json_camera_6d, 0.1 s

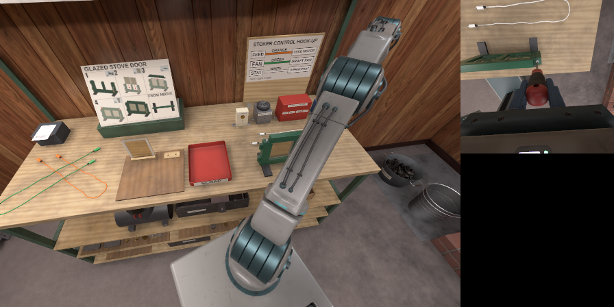R 445 -210 723, 0 65 76, 98 -14 11, 31. Base. Head -28 50. Camera 777, 0 -64 -77
{"arm": {"position": [0.445, -0.210, 0.723], "rotation": [-0.177, -0.745, 0.643, 0.984, -0.137, 0.113], "gripper": 0.031}, "base": [0.000, 0.000, 0.000], "head": [-0.489, 0.872]}

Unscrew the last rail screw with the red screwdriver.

{"arm": {"position": [0.445, -0.210, 0.723], "rotation": [0.330, -0.720, 0.610, 0.944, 0.247, -0.219], "gripper": 0.021}, "base": [0.000, 0.000, 0.000], "head": [-0.489, 0.872]}
